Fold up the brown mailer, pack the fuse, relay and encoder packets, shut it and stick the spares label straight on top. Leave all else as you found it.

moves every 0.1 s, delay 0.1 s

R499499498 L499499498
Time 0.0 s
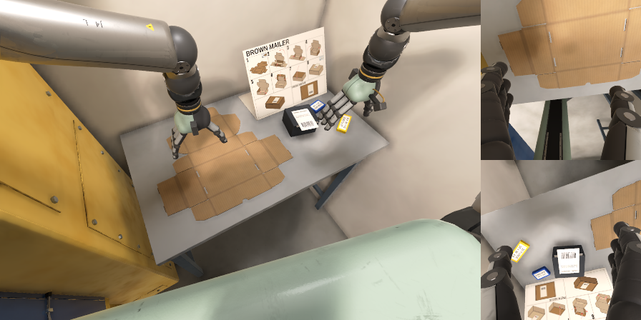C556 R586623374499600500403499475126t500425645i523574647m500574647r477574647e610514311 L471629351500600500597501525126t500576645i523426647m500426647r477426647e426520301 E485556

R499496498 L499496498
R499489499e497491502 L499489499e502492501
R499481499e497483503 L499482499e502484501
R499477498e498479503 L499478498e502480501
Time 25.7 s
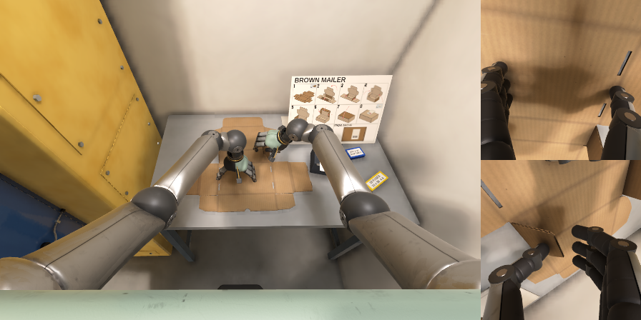C554 R524679397458583537414451513029t500476645i523522646m500522646r477522646e570614295 L498694368500600504400500493126t500575645i523426647m500426647r477425646e455612296 E500554

R495514499499499505500
R498512499499499504500
R499507499 L497505496
R498504499t500499500 L493505496
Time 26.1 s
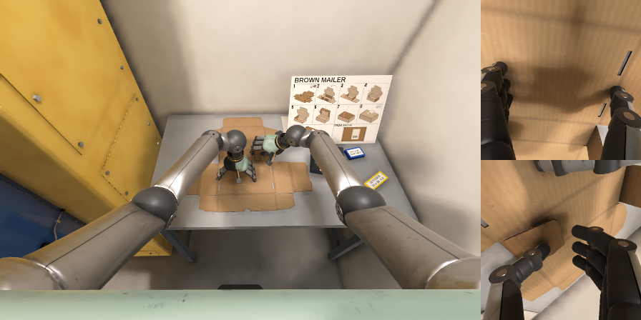C554 R521685397450579535418444512028t500477645i523522646m500522646r477522646e568611298 L498694368500600504400500493126t500575645i523426647m500426647r477425646e455612296 E500554

R496502498 L488505496
R493500498t500498500 L484506496t500495502
R488500498 L480506496t500498501i500505501m500503500
R485500499t500497500 L479507496
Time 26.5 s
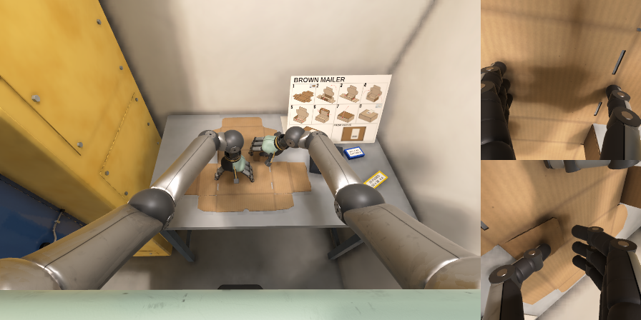C554 R519686397450579535419443511028t500478644i523522646m500522646r477522646e567611298 L494693368499600504400499493126t500571647i523425646m500426647r477425646e452613296 E500554

R486500499t500497501 L482507496t500501500m500503501
R489500499 L486506496t500502500i500505502
R494500499t500496501 L490506496t500503499m500501501
Lt500504498
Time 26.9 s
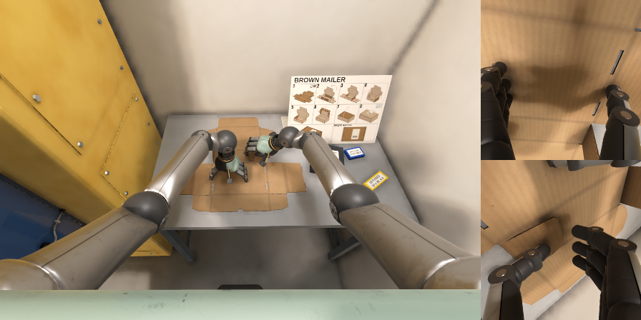C554 R514686397450579535419443511028t500477644i523522646m500522646r477522646e565611298 L489693368499600504400499493126t500571647i523426646m500427647r477425646e449614295 E500554

Rt500496501
Lt500505497
R499499498t500496502 Lt500502498m500503500r500503500
R501491498501501497500 L496502496t500498499i500507501m500506500r500506501
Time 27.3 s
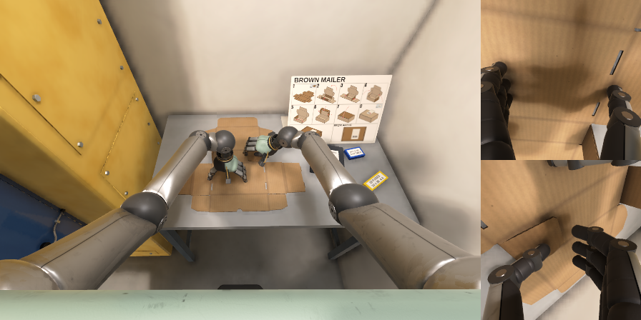C554 R513686397450579535419443511028t500477644i523522646m500522646r477522646e564611299 L488693368499600504400500493126t500573646i523426646m500426647r477425646e449614294 E500554

R504483498501502495500t500496502e502510489 L496498496t500493499i500510500m500509500r500509500
R510478498501502493500 L497494497t500490500i500513501m500511500r500511500
R517478498501502491500t500499500 L499490497t500489500i500513500m500511500r500511500
R523484499501503489500t500501499 L500487496500500499500t500491500i500511500m500511500r500511500
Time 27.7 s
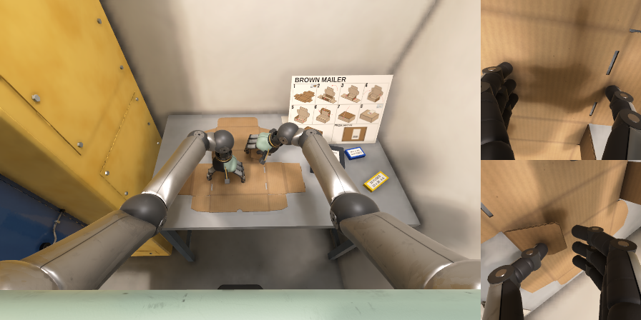C554 R517681396456582537415449513032t500473646i523522646m500522646r477522646e566615293 L487692366500600503400500493116t500568645i523434647m500435647r477435647e449615293 E500554

R526490498501504488500t500503499 L499486495501499499500t500493500i500511500m500511500r500511500
R519493494501503491500 L495486494502499499500t500494500i500511500m500511500r500512500
R510494489500501495500 L492486492503498498500t500494500i500512500m500512500r500512500
R505495485500500497500 L489489489505497497500t500493499i500512500m500512500r500512500
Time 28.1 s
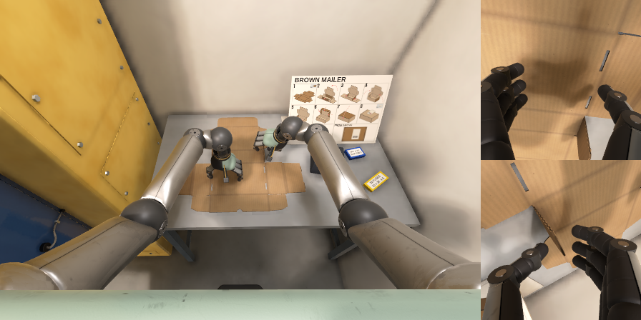C554 R527676396471587540409463516031t500474645i523522646m500522646r477522646e570617290 L486687365501600505400501492094t500559646i523447647m500448647r477448647e449617290 E500554

R506494484500501498500 L487491487506497496500t500492499i500512500m500512500r500512500e496518475
R507494482500501498500 L486492486505497496500t500491499i500512500m500512500r500512500e497517473
R509494480500501497500 L487494487505497497500t500490500i500512500m500512500r500512500e495514475
R509496478500501497500 L487496488506497497500t500490500i500512500m500512500r500512500
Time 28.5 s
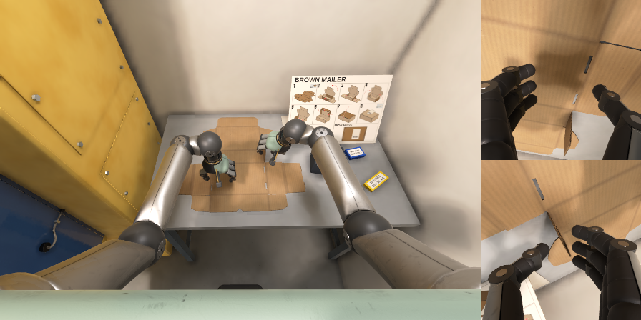C554 R530674389475588540408466517030t500475645i523522646m500522646r477522646e573621285 L481683361506599513401508488072t500551645i523461647m500461647r477462647e448625279 E500554

R509498477500500498500 L486497487506497497500t500489500i500512500m500512500r500512500
R508499477500500498500 L487497487505497496500t500490500i500505500m500505500r500505500
R507500477 L487497487505496496500t500489500i500505500m500505500r500505500
R506502477500500499500 L486497488506496496500t500488500i500504500m500503500r500503500
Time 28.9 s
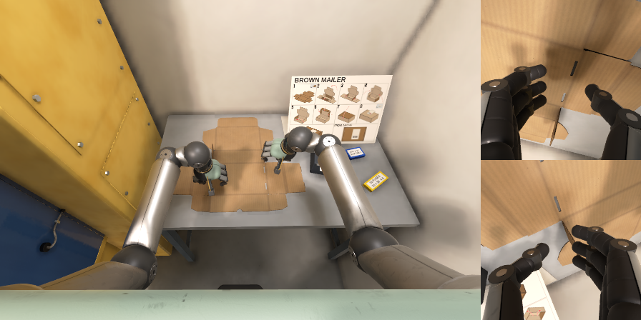C554 R534673380479589541406470518030t500475645i523522646m500522646r477522646e576626277 L476682356510597522402514484049t500540645i523474647m500474647r477474647e443631268 E500554

R507503477 L486498488506497497500t500488500
R507504476 L486498487506497497500t500496499m500503499r500503499
R506505476 L486498487506497496500t500488497i500508498m500508498r500508498
R505506477 L485500486506497496500t500498500i500501500m500501500r500501500
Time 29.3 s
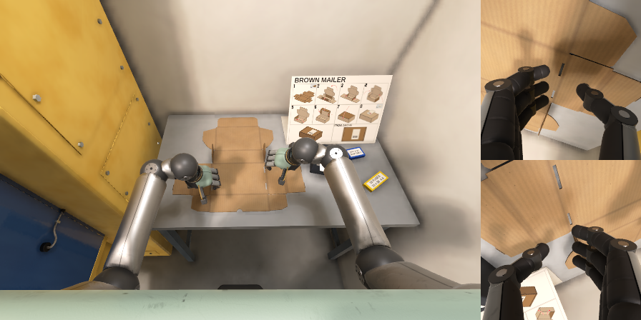C554 R538674370480589541406471518030t500475645i523522646m500522646r477522646e579629268 L470681351513594531404520481035t500529645i523477647m500477647r477477647e434634257 E500554

R506506477e503506480 L484501486505497496500t500496501i500499501r500499501
R506505477 L484503486505497497500t500497500i500499500m500500501r500499500
R505506477 L484506486504498498500t500499500i500498500m500498500r500498500
R505507478 L487508488503499498500t500499500m500499500
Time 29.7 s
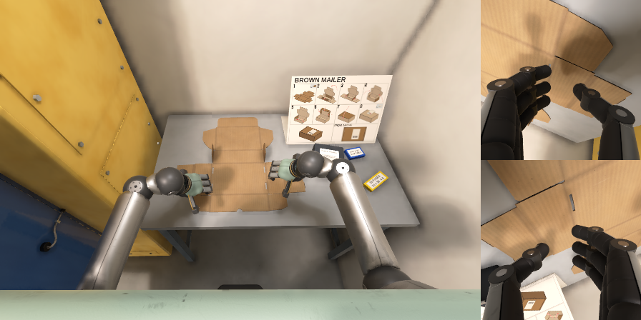C554 R540677360480589541406471519030t500475645i523522646m500522646r477522646e581632258 L463681345517590539406527478029t500525645i523479647m500479646r477479647e422634245 E500554

R505509478 L490510491
R505509479 L492510493
R503509480 L492509495
R502510484 L494508495
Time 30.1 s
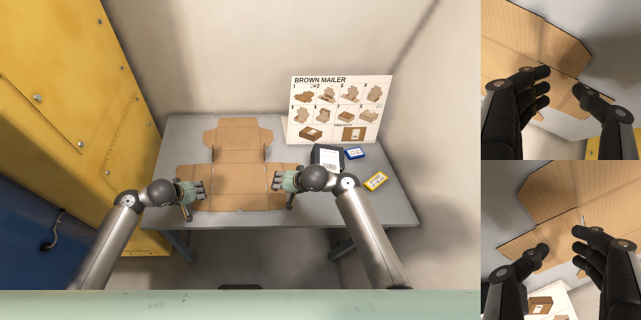C554 R543681351480589541406471519030t500475645i523522646m500522646r477522646e585633249 L458685342518589542407529478028t500524645i523478646m500478646r477478646e415632239 E500554

R501509487 L496507496
R500508490 L497506497
R500508492 L499505498
R501507495 L500505499
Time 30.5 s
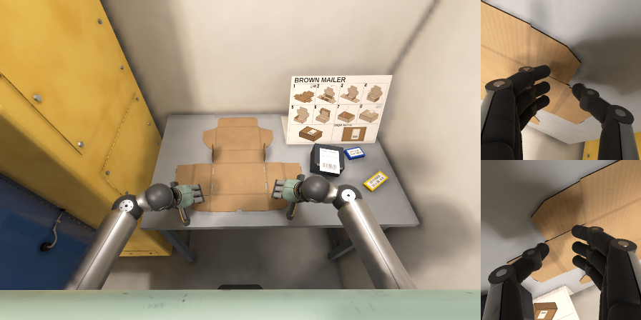C554 R543685346480589541406471519030t500475645i523522646m500522646r477522646e589632243 L456689340518589542407529478028t500524645i523478646m500478646r477478646e413631237 E500554

R501507497 L500505499
R500506498 L500504499
R500505498 L500503499
R500504498 L500502499
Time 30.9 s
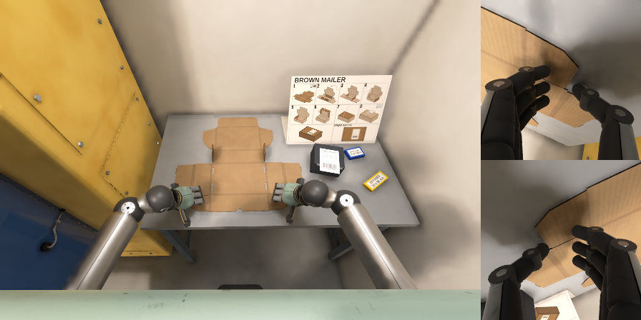C554 R543689344480589541406471519030t500475645i523522646m500522646r477522646e590632242 L456691340518589542407529478028t500524645i523478646m500478646r477478646e412631237 E500554

R500504499 L500502498
hold
hold
Lt500501501
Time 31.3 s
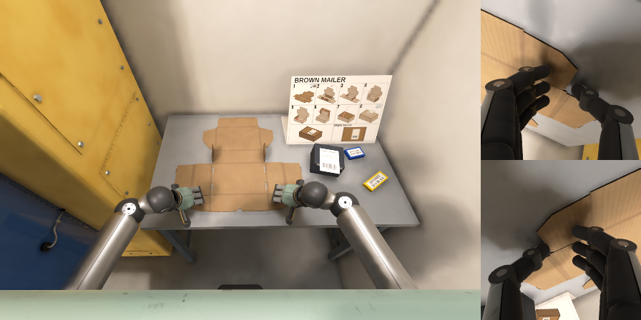C554 R543690344480589541406471519029t500476645i523522646m500522646r477522646e591632242 L456692340518589542407529478028t500523644i523478646m500478646r477478646e412631237 E500554

Lt500502501
L501501499
R495501499500501500500 L505500498
R491502499 L510499497t500503501
R488502498 L513499498500501500500
R488501498 L512499499
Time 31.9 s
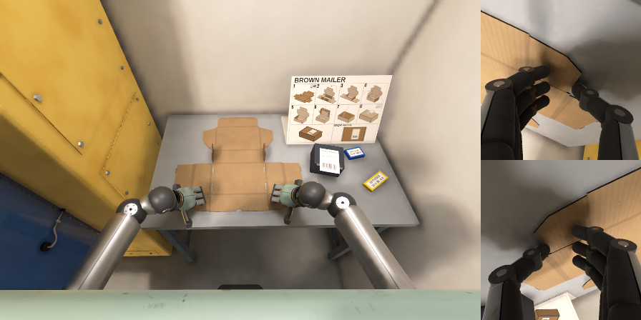C554 R542690345481589541406471520029t500476645i523522646m500522646r477522646e590632242 L458692340518589542407529478028t500524645i523478646m500478646r477478646e413631237 E500554

R490499498 L509497499
R493495498 L506494498t500496499
R494491498t500507498 L505490499t500492499
R494487498t500509498 L505486499t500490498
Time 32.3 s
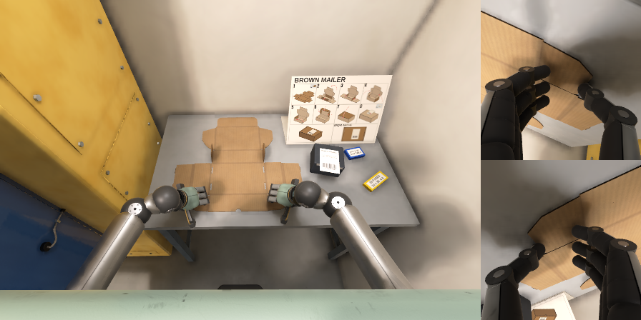C554 R539689344482590541406472520036t500469646i523522646m500522646r477522646e589632243 L461690339517589541406528479037t500532646i523478646m500478646r477478646e414632237 E500554

R492484498t500511497 L507483499t500488498
R489482499t500513497 L510482499t500486497
R485481500t500514497 L515481500t500485497
R481482500t500516496 L519482500t500483496
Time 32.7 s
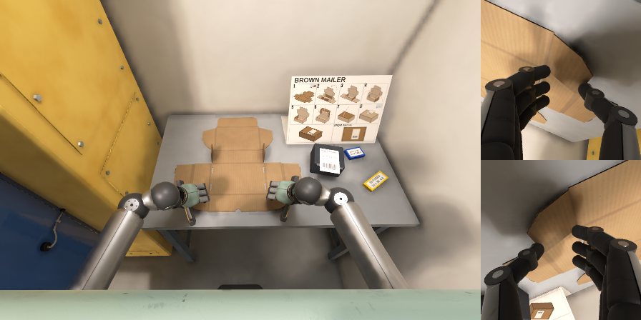C554 R538683344482589541406472520037t500468646i523522646m500522646r477522646e586633243 L462684340517589542406528478037t500533646i523478646m500478646r477478646e417633238 E500554

R476485499t500517496 L523485500t500482496
R476490499t500519495 L523491500t500481495
R491500500t500519495 L508500500t500481495
R509508501499499504500t500517496 L490508500499501496500t500484496
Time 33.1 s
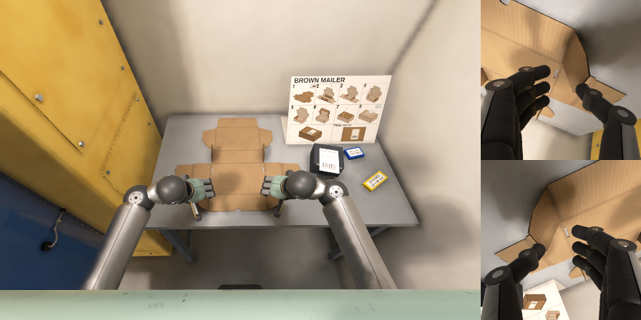C554 R532675345483589542406473520033t500472645i523522646m500522646r477522646e578635247 L468676341516589542406527478031t500526645i523478646m500478646r477478646e424635242 E500554

R524508502500499508500t500510498 L475508501500501493500t500492499
R527508499500497512500t500504500e502500492 L473508500500503489500t500499501
R525517498500496513500t500500501e506499493 L475518498500504487500t500503502e490497493
R519526497499497512500t500493503 L481526497500503487500t500509503e492497493
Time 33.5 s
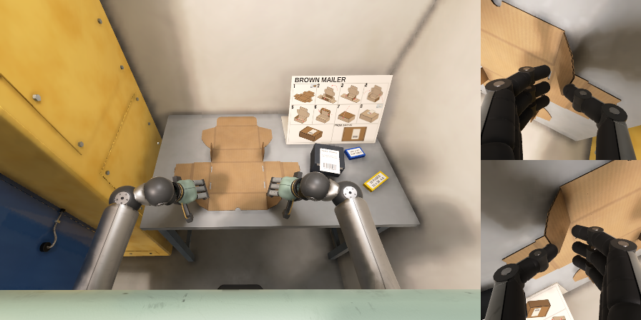C554 R539678344473588540408464518018t500487641i523522646m500522646r477523646e579635242 L461679339525588541408535481016t500512641i523478646m500478646r477478646e422634238 E500554

R511518498500499507500t500490503 L489519498500502493500t500511503
R503505500t500490502 L496506499500501498500t500510502
hold
R500500499t500495501
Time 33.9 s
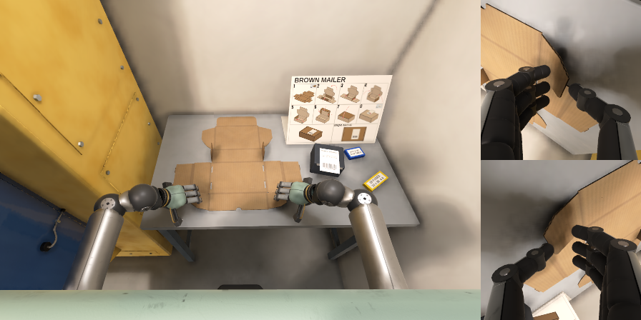C554 R544686344462584539413454515025t500480644i523522646m500522646r477522646e581635241 L456687339537584539413546484025t500521644i523478646m500478646r477478646e419633237 E500554

hold
R500500499 L501500499
R499505503500499500500 L501506502501499500500
R497509506 L502511504
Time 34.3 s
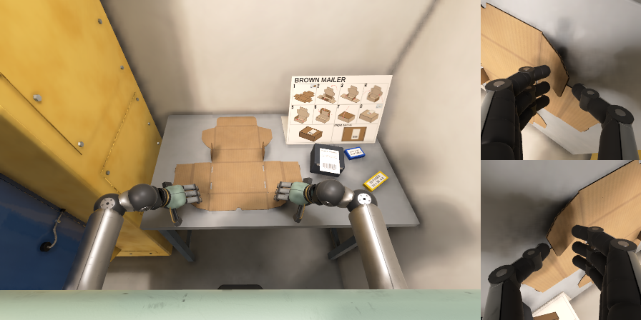C554 R544686344462584539413454515029t500476645i523522646m500522646r477522646e582635240 L456687339537584539413546483028t500524645i523478646m500478646r477478646e419633237 E500554

R488507504 L512508503500499500500
R479500500 L521499502
R476487498 L524487499
R476476498 L523476498
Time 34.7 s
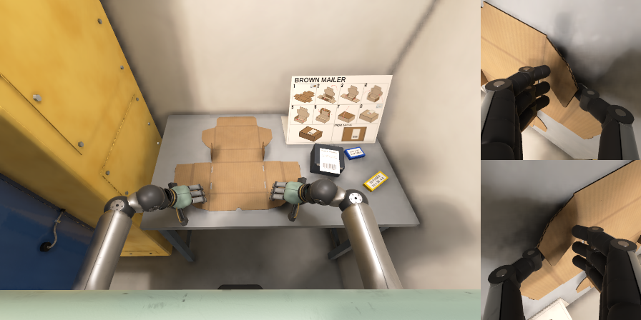C554 R539689346462584538413454514029t500476645i523522646m500522646r477522646e579635242 L461690341536584540413546482029t500524645i523478646m500478646r477478646e422634237 E500554

R477477498 L522476499
R476483499 L523483500e515503507
R475489499t500501500 L526489500
R474493499 L526494500
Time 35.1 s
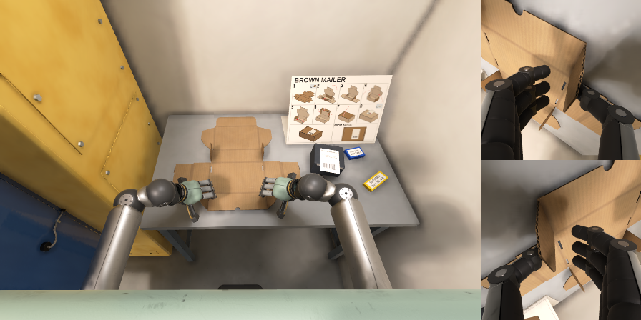C554 R529680345462584538412454514030t500475645i523522646m500522646r477522646e574636244 L471681341536584540413546482029t500525645i523478646m500478646r477478646e427635239 E500554

R477502498500499503500 L524501499500501497500t500499500
R481509498499498506500t500502499e491501500 L519508499500502494500t500498500
R486513498499498507500t500503499 L515513499500502493500
R490514499500498507500 L510515499500501493500
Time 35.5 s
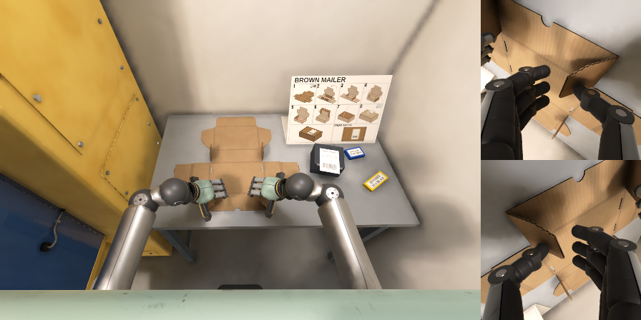C554 R519680345458583537414450514030t500475645i523522646m500522646r477522646e570636244 L481681341540583539415549484030t500525645i523478646m500478646r477478646e431636240 E500554

R494514499500499505500t500502500 L506513499500501494500
R497511499500500504500 L503511499499501496500
R498508499 L502507499
R499505499 L501504499
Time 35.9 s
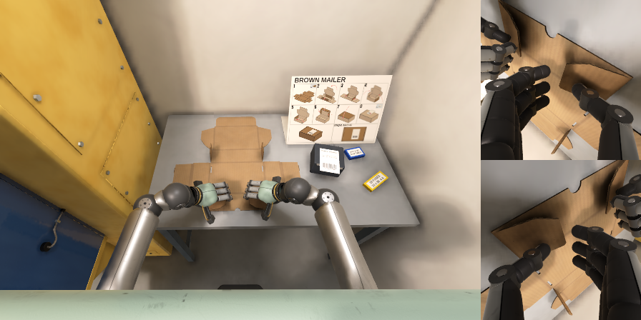C554 R515686345451579536418444512028t500477644i523522646m500522646r477523646e569636244 L484687341548579538419556485028t500524645i523478646m500478646r477478646e432636239 E500554

Rt500499500 L500502499
hold
Rt500497501
hold
Rt500496501 Lt500501501e505501499
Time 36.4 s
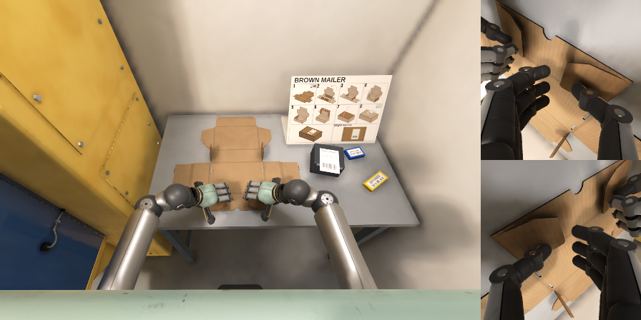C554 R515687345450579536419443512027t500478644i523522646m500522646r477522646e570636244 L485688341548579538419557484027t500523645i523478646m500478646r477478646e432636240 E500554

Lt500502501e516502497
Rt500495501 Le527502495
Lt500503501e532502495
Rt500495502 Le532501496
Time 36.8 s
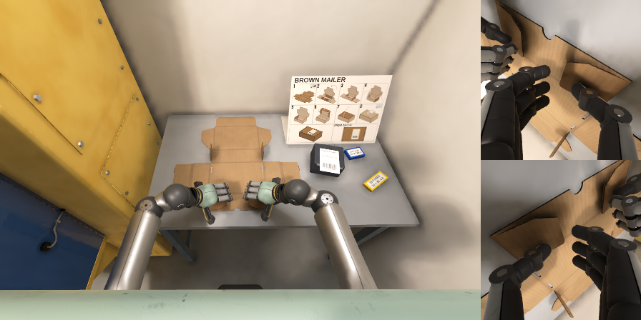C554 R515687345450579536419443512027t500478644i523522646m500522646r477522646e570636244 L484688341548579538419557484027t500523645i523478646m500478646r477478646e438637238 E500554

Le533500498
Rt500494502 Lt500503500e532498499
R501494498500500498500 L498494499500500502500t500508500i500496500m500496500r500496500
R502485498500501496500t500494502 L493484499501499504500t500512500i500493500m500492500r500492500
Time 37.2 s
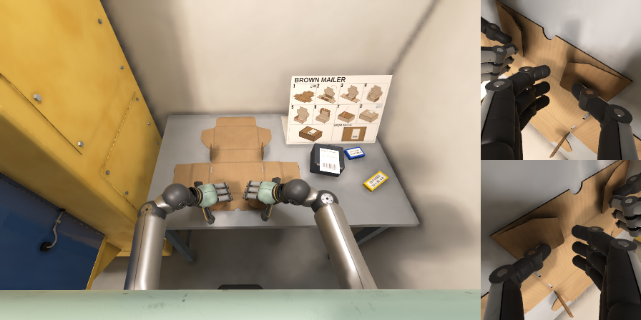C554 R515687345450579536419443512028t500477645i523522646m500522646r477522646e569636244 L484688341548579538419557485028t500523645i523478646m500478646r477478646e452637237 E500554

R508479498500501493500 L486479499501498507500t500516500i500490500m500489500r500489500
R515478499501502491500 L481479498501498509500t500519499i500488500m500488500r500488500
R522483500501503489500t500501499 L478483499501497510500t500513499i500488500m500488500r500488500
R525490500501503488500t500503499 L476489500500497512500t500509500i500487500m500488500r500488500
